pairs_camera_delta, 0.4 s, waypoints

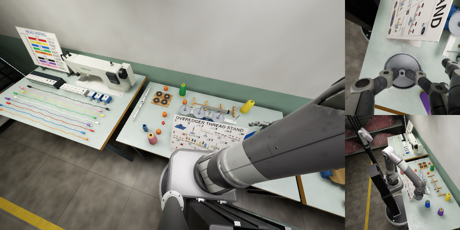R 491 138 625, -15 50 85, 1 -86 51, 13, tips 0 -20 175, 30 95 176, 0 16 177, -30 100 174. Base. Camera 1567, 0 -51 -86

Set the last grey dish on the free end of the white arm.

position x=-14 y=-78 z=+28 rotation rx=-0.2 ry=+3.0 rz=+4.8 grip=-13 thumb thumb_x=+0 thumb_y=+14 thumb_z=-5 index index_x=+0 index_y=+0 index_z=+0 middle middle_x=+0 middle_y=-18 middle_z=-8 ring ring_x=+0 ring_y=-3 ring_z=+1 | base forward=+0 left=+0 turn_left=+0.0
